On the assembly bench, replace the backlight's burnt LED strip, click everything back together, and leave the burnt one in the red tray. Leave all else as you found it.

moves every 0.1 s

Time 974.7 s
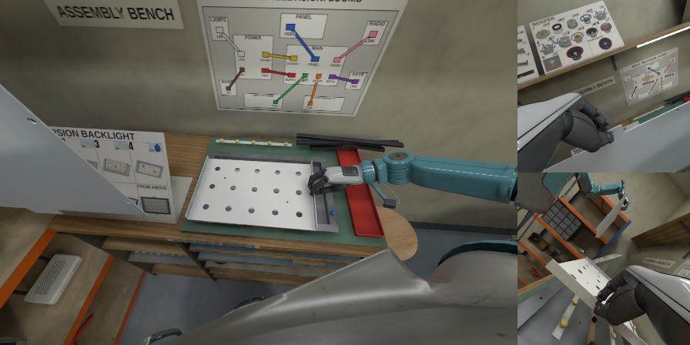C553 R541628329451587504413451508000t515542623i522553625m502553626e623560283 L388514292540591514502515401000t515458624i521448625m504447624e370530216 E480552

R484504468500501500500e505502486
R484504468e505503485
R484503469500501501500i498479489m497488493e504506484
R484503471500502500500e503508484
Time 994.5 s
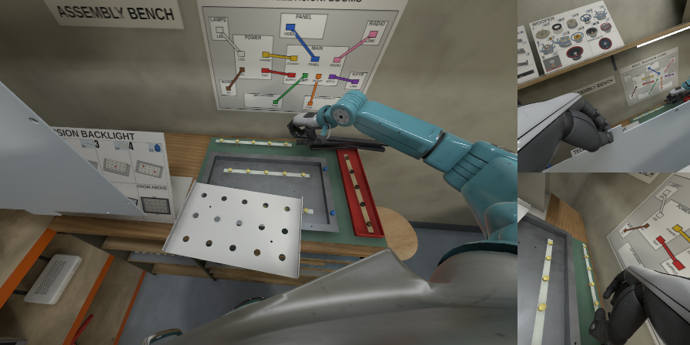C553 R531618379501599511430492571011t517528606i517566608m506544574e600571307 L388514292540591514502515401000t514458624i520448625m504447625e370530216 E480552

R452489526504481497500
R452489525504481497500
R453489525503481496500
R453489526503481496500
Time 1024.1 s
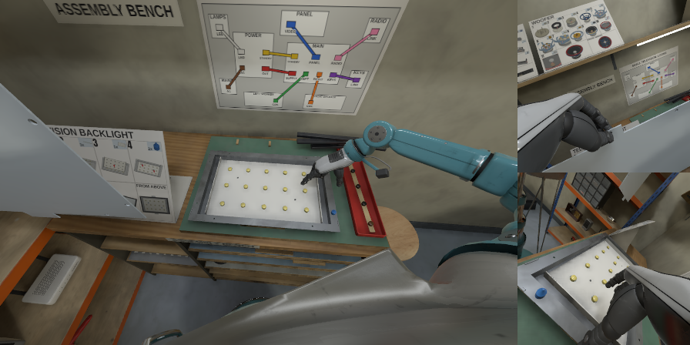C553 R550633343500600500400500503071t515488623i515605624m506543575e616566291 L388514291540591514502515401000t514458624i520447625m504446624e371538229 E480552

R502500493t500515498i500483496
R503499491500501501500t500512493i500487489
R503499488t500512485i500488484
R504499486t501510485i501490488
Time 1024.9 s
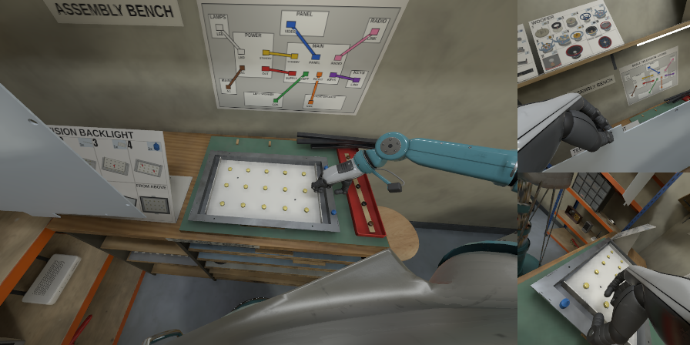C553 R554633332497600500400497505019t517523607i517570608m506544574e623556286 L388514291540591514502515401000t514458624i520447625m504446624e371538229 E480552

R506499482i500497500
R506500482500501501500t500499500
R505500483500501502500t500503500
R504500484t500504500
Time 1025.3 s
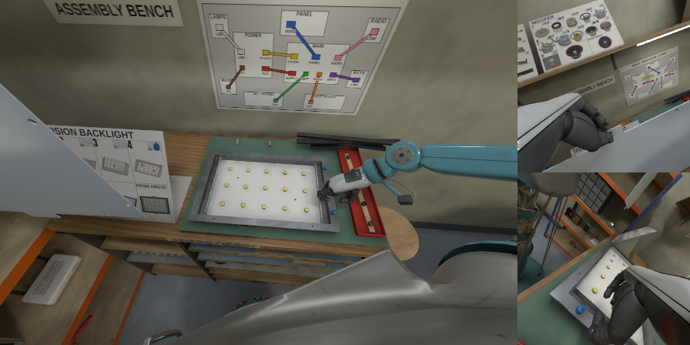C553 R556632325495600500400495506017t517524606i517567608m506544574e625546285 L388514291540591514502515401000t514458624i520447625m504446624e371538229 E480552

R504502488t500501499i500498499
R503505492t500503499i501495498m500500498
R502507495t500499500i500499500m501500500
R501507497t500503500i500498500m500500499
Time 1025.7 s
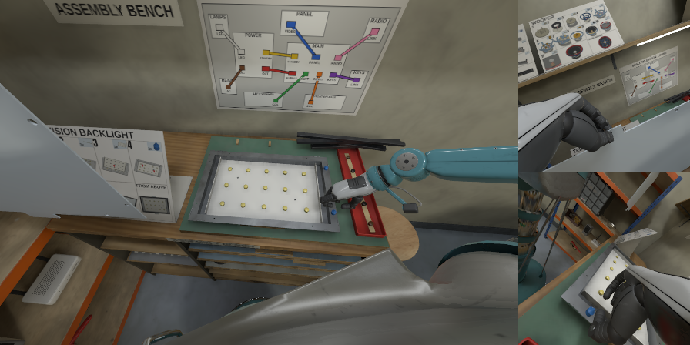C553 R557634321495600500400495506012t517527606i518564607m506543573e626543285 L388514291540591514502515401000t514458624i520447625m504446624e371538229 E480552

R500507499500500501500t500501501i499503501m500500501
R500506500i500502500
R500504500
hold
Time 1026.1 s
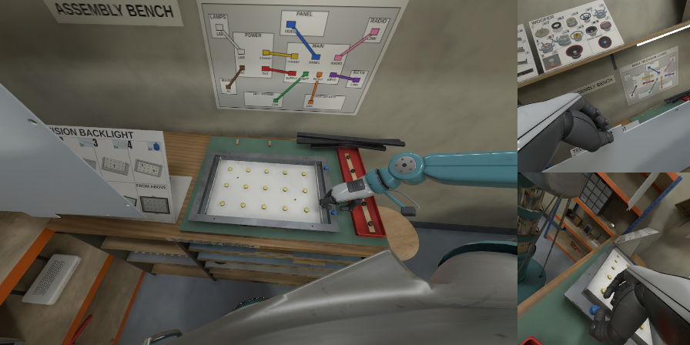C553 R557636321494600500400494506012t517528607i517566607m506543574e626546284 L388514291540591514502515401000t514458624i520447625m504446624e371538229 E480552

hold
hold
R500506500
R500512500
R500515500
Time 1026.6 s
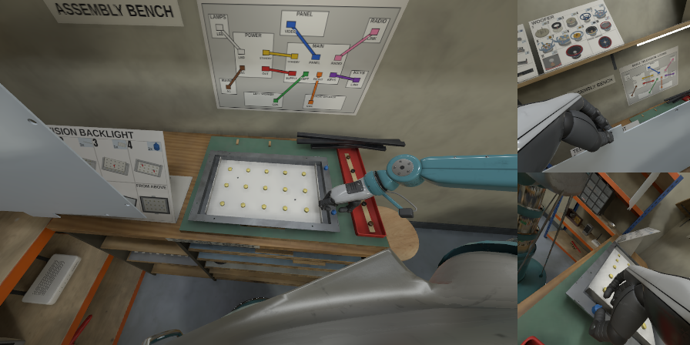C553 R557638321494600500400494506012t517528607i518566607m506543574e625549284 L388514291540591514502515401000t514458624i520447625m504446624e371538229 E480552

R500514500
R500509500
hold
hold
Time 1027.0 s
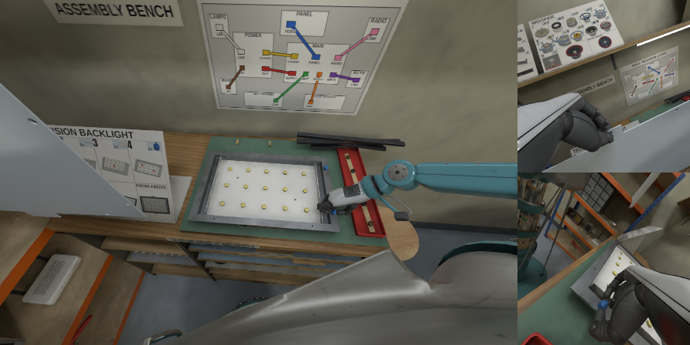C553 R557643321494600500400494506012t517528607i518566607m506543574e625553283 L388514291540591514502515401000t514458624i520447625m504446624e371538229 E480552

Rt501503500i500498500
Rt500505500i500495500
hold
Rt500503500i500495500
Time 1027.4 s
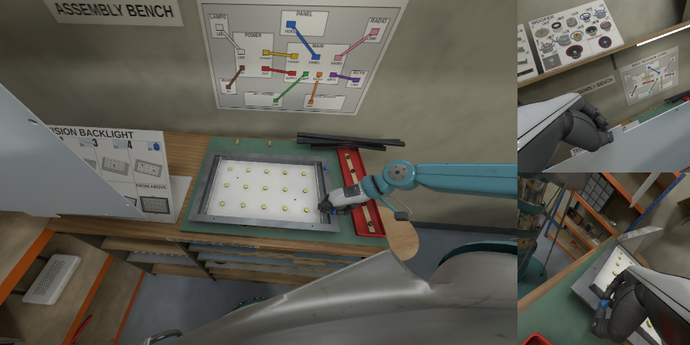C553 R557643321494600500400494506007t517532606i518563608m506543574e625553283 L388514291540591514502515401000t514458624i520447625m504446624e371538229 E480552

Rt500497500i500495500
hold
R500500500i500495500
Ri500495500
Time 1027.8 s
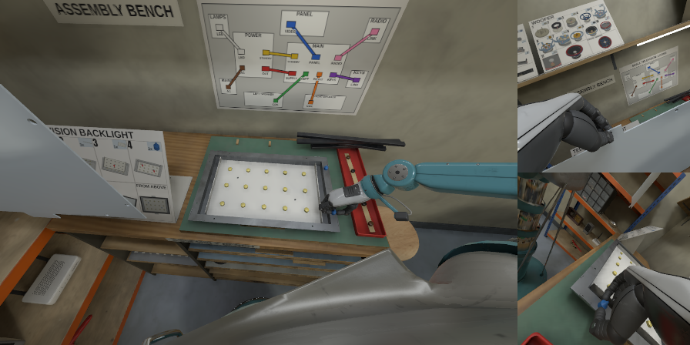C553 R557643321494600500400494506006t517529606i518558608m506543574e625553283 L388514291540591514502515401000t514458624i520447625m504446624e371538229 E480552

Ri500495500
Rt501503499i501498499
Rt501509496i501493495m500500498
Rt502514494i503489492m500500497
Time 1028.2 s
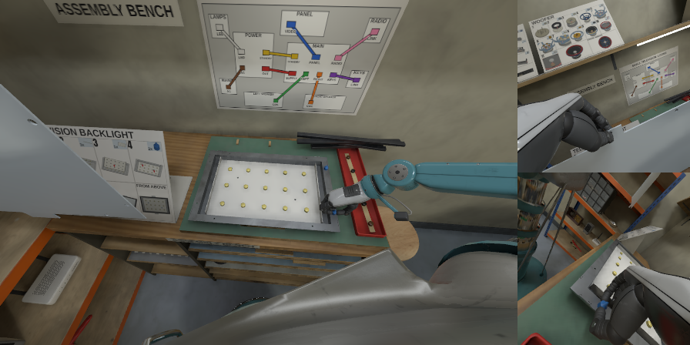C553 R557643321494600500400494506005t518530606i519556608m506543574e625553283 L388514291540591514502515401000t514458624i520447625m504446624e372538229 E480552

Rt501514494i503487491m500500497
R500496500t500508496i502489493m500500497
R500492500t500504497i502492495m500500497
R498486501m500500497
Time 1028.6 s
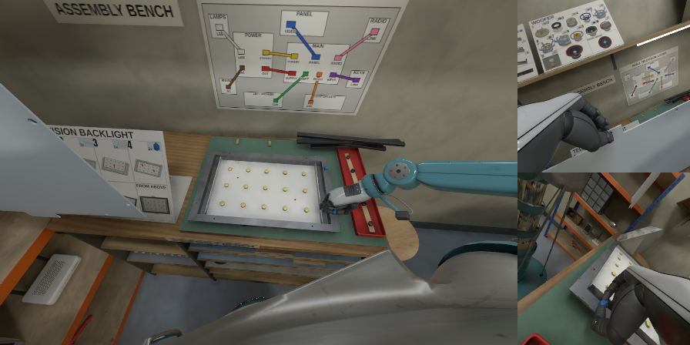C553 R557641321494600500400494506002t518533606i518557608m507544570e625551284 L388514291540591514502515401000t514458624i520447625m504446624e371538229 E480552

R493483504m500500497
R477488513m500500497
R462495522
R454499527t499503497m500500497e478551514
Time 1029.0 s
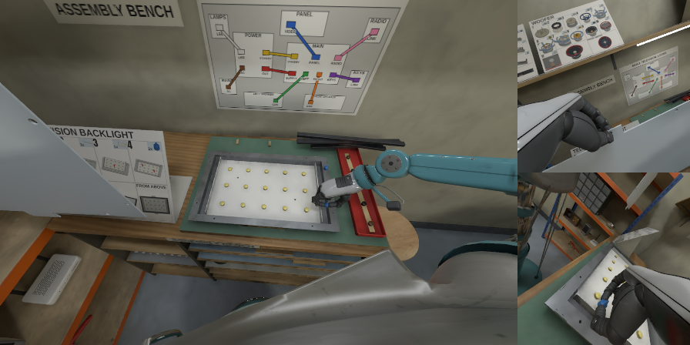C553 R551636324494600500400494506002t519533606i519557609m507544566e623558285 L388514291540591514502515401000t514458624i520447625m504446624e371538229 E480552

R454501527t499505497i501490494
R460506523t500507496i502488493m500501498
R469513517t500509495i503487491m500501498
R483518509t500510494i503485490
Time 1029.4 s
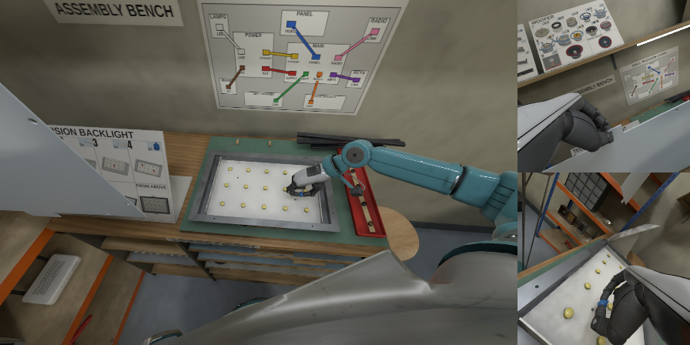C553 R531639335494600500400494506002t518533606i520557609m507544563e611575292 L388514291540591514502515401000t514458624i520447625m504446624e372538229 E480552

R494519503t500512493i502484489
R500513500t500511493i503485489
Rt500507495i503488492m500501499
Rt500503497i502491494
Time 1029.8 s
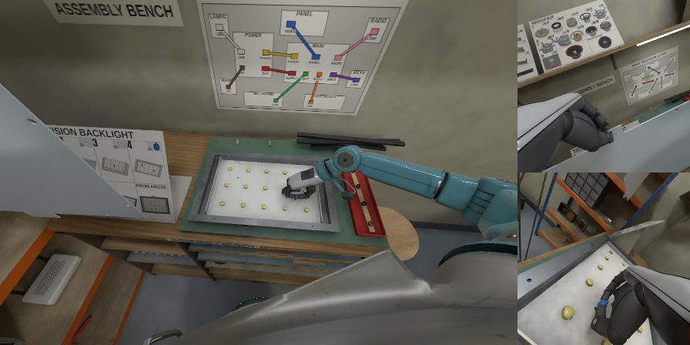C553 R530644336494600500400494506003t518533606i519557609m507545562e608578292 L388514291540591514502515401000t514458624i520447625m504446624e371538229 E480552

hold
hold
R501502499501500501500t499503497m500500501
R501504499502500502500
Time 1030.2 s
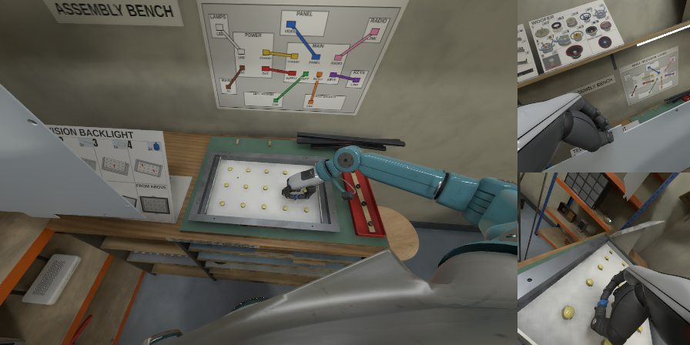C553 R530645336493600501400493506003t518533606i520557608m507546562e609578292 L388514291540591514502515401000t514458624i520447625m504446624e371538229 E480552

R501506499
R500506500
R500506500
R500506500t500504497
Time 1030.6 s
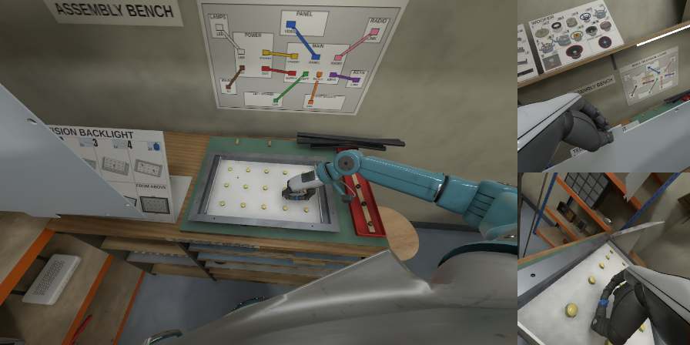C553 R530646336492600502401492506003t518533606i520557608m506546563e609579291 L388514291540591514502515401000t514458624i520447625m504446624e371538229 E480552

R500505499t500505497i501489493
Rt500507496i501487492
R500504499t501509495i501486491
Rt501511494i500484490
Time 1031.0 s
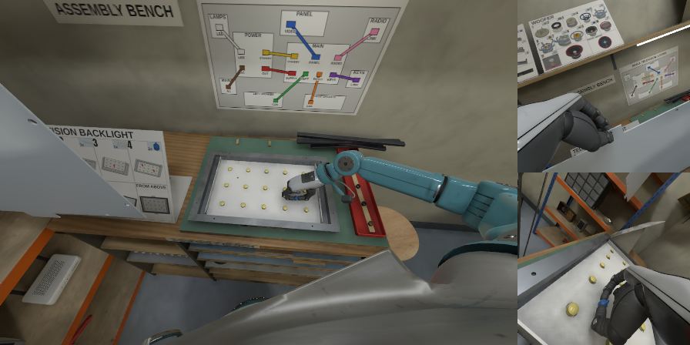C553 R530647336492600502401492506003t518533606i520557608m506546563e608579291 L388514291540591514502515401000t514458624i520447625m504446624e371538229 E480552

Rt501512493i503483489
R500505500
R500509500
R500511500
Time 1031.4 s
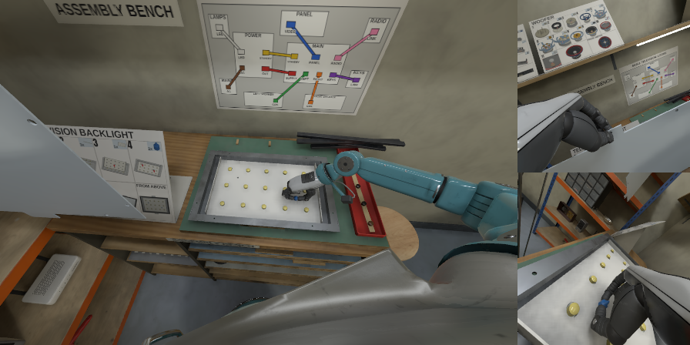C553 R530648336492600502401492506003t518533606i518557608m506546563e608580291 L388514291540591514502515401000t514458624i520447625m504446624e371538229 E480552

R500511500
hold
R500508500t501513493i503484490
R500505500
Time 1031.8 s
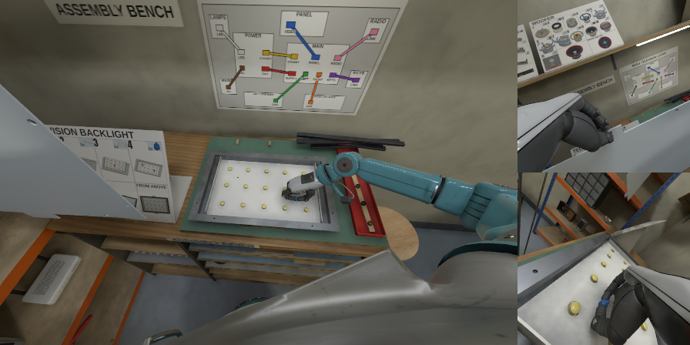C552 R530648336492600502401492506003t518533606i518558608m506546563e608580291 L388514291540591514502515401000t514458624i520447625m504446624e371538229 E480552

R500500500
R500498499
hold
Rt500510494i501487492
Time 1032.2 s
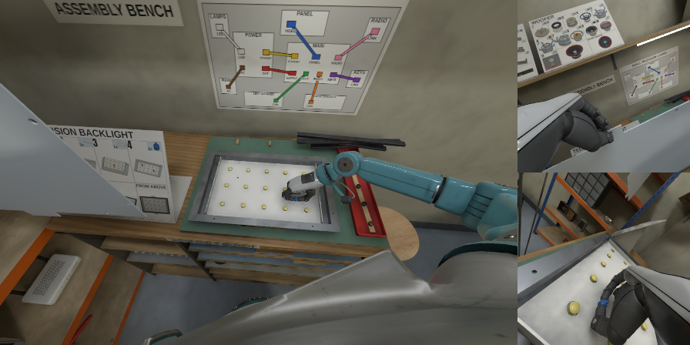C553 R530648336492600502401492506003t518534606i520557608m506546563e608580291 L388514291540591514502515401000t514458624i520447625m504446624e371538229 E480552

Lt503475488m501507497
Rt501512493i501485490
Rt502510494i499487491
Rt501503498i499495497
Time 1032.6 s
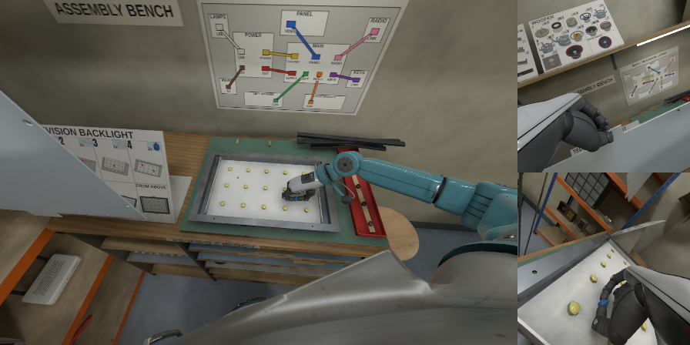C553 R530648336492600502401492506003t517534606i520557609m506546563e608580291 L388514291540591514502515401000t514458624i520447625m504446625e371538229 E480552

Rt501499500i502500500 Lm500509495
Rt500498500i502501500
Rt500497501i500502500
Rt500497501i500503500 Lt504475488m501507496
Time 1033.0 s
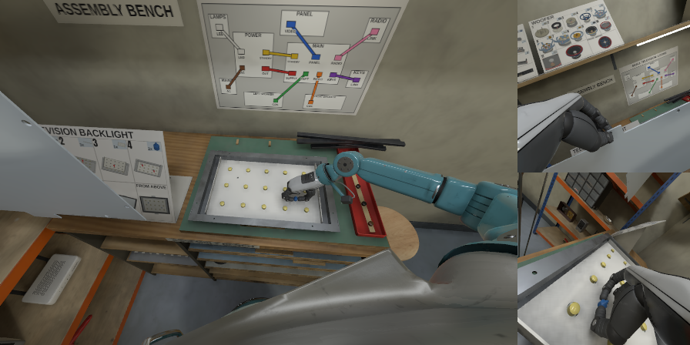C553 R530648336492600502401492506005t518532607i522559609m506546563e608580291 L388514291540591514502515401000t514458624i520447625m503446625e371538229 E480552

Rt500495500i500507499m500499502
Rt500495499i498508499m500498506
Rt500497499i498505499m500498507
Rt499500500i497502500m500499507
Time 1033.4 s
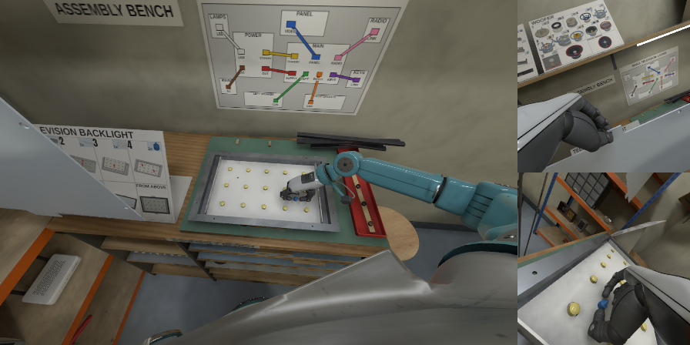C553 R530648335492600502401492506014t518526606i520566608m506544568e608580291 L388514291540591514502515401000t514458624i520447625m503446625e371538229 E480552

R500498500t500501500i498500500m500500506
R500486500i498500500
R501473501
R507466507
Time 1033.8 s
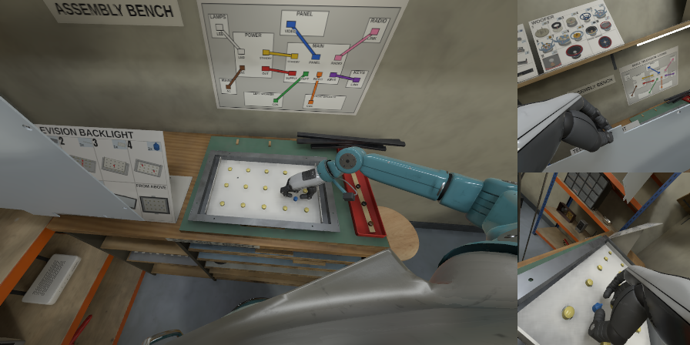C553 R530642336492600502401492506013t517527606i518566608m506543573e610577291 L388514291540591514502515401000t514458624i520447625m503446625e371538229 E480552

R515465514m500500501
R526477525499500500500
R534490533499500499500
R539498538499500499500
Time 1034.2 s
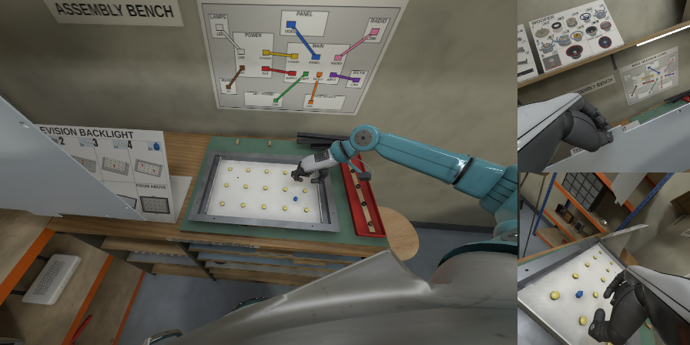C553 R540632345493600502400493506013t517527606i517566608m506543574e612571293 L388514291540591514502515401000t514458624i520447625m503446625e371538229 E480552

R540500539
R540501538499500499500
R537502536
R527508526
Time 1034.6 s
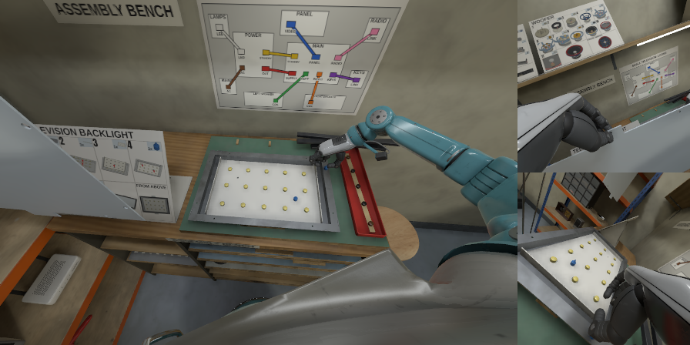C553 R556632361493600500400493506013t517527606i517566608m506543574e607573298 L388514291540591514502515401000t514458624i520447625m503446625e371538229 E480552

R515514515
R506512506
hold
hold
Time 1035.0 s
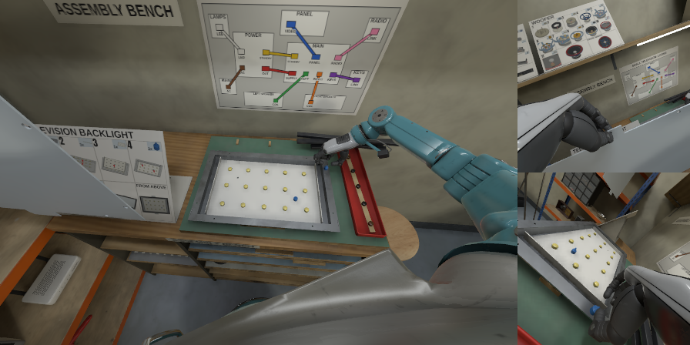C553 R560636365493600500400493506013t517527606i517566608m506543574e604575301 L388514291540591514502515401000t514458624i520447625m503446625e371538229 E480552

hold
R501507500500500499500
R501513501
R500515501
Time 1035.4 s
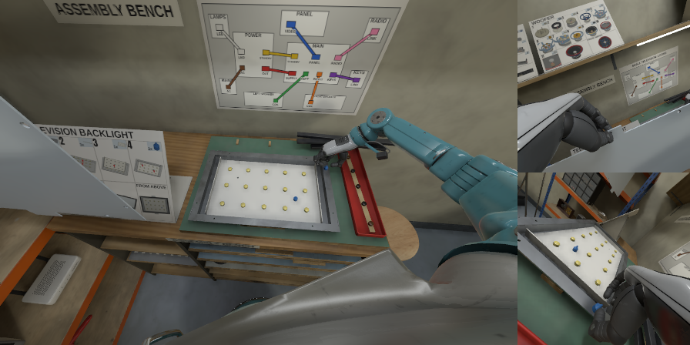C553 R560639366494600500400494506013t517527606i517566608m506543574e602576301 L388514291540591514502515401000t514458624i520447625m503446625e371538229 E480552

R500513500
R500508499
hold
hold
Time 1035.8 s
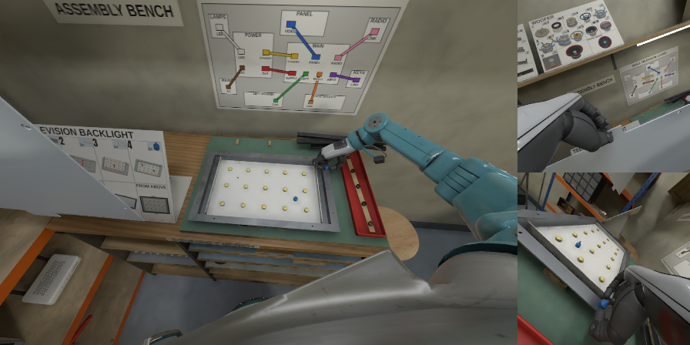C553 R560643366494600500400494506013t517527606i517566608m506543574e601577301 L388514291540591514502515401000t514458624i520447625m503446625e371538229 E480552

hold
Rt500505500i500495500
hold
Ri501495500
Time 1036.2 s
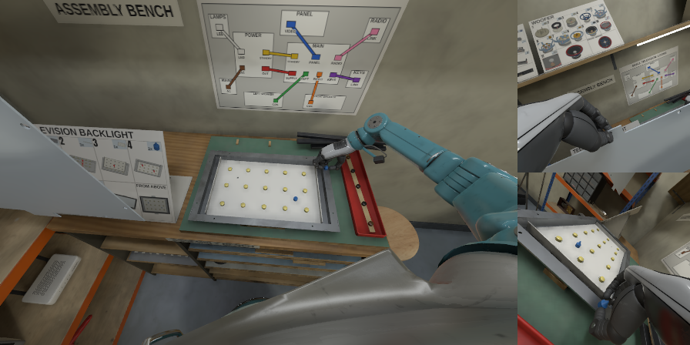C553 R560643365494600500400494506010t517529606i518564608m507543574e601577301 L388514291540591514502515401000t514458624i520447625m503446625e371538229 E480552

Ri501495500
Rt500501500i501495500
Rt500497500i500495500
Rt500498500i500499500
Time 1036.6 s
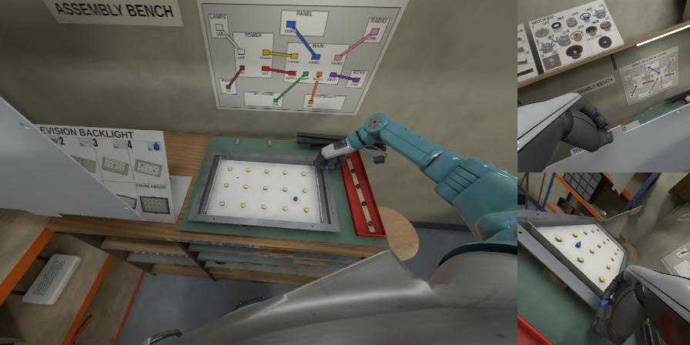C553 R560643365494600500400494506004t517531606i518558608m507543574e601577301 L388514291540591514502515401000t514458624i520447625m503446625e371538229 E480552

Rt501505498i501495497m500500498
Rt501510496i502492495m500500497
Rt501508497i501494496m500500497
R500498500t501508497i501493496m500500497
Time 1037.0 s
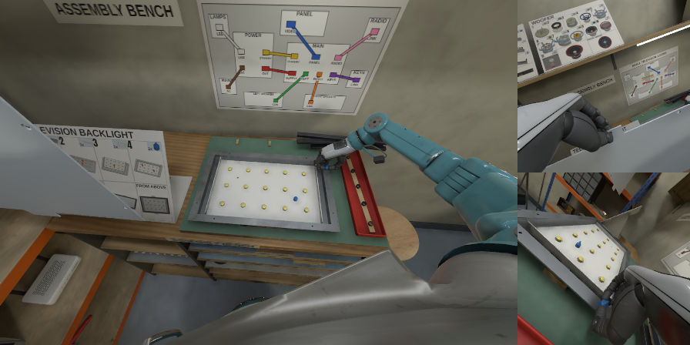C553 R560643365494600500400494506003t518533606i519557608m507544572e601577301 L388514291540591514502515401000t514458624i520447625m503446625e371538229 E480552

R500495500i501492496m500500497
R500490501m500500497
R499485500m500500497
R488485499
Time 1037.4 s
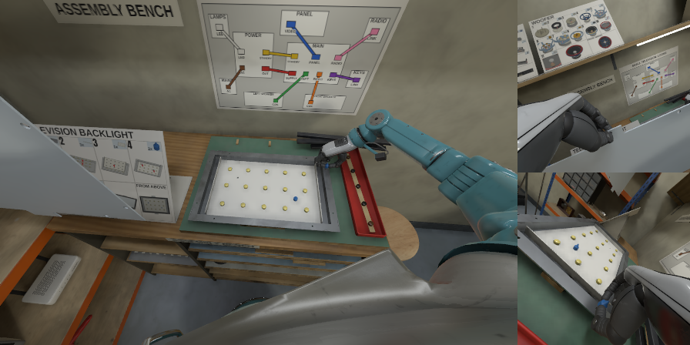C553 R560640366494600500400494506002t518533606i518557608m507544569e602576301 L388514291540591514502515401000t514458624i520447625m503446625e371538229 E480552

R470491498m500500497e499498502
R456497497e492502506
R450500496m500500497
R448500496
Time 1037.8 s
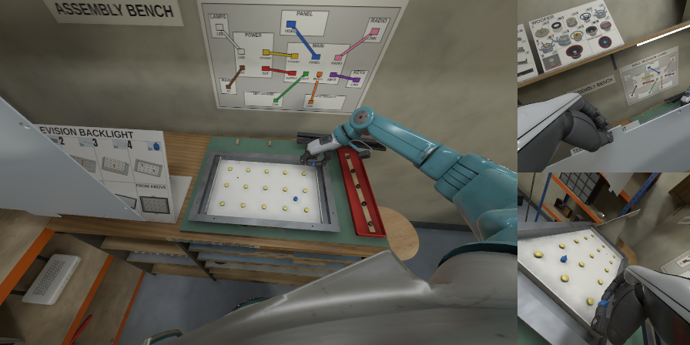C553 R544637364495600500400495506002t518533606i518557608m507544565e600576303 L388514291540591514502515401000t514458624i520447625m503446625e372538229 E480552

R448500496
R448500496t500507496m500501499
R448501496
R448500496
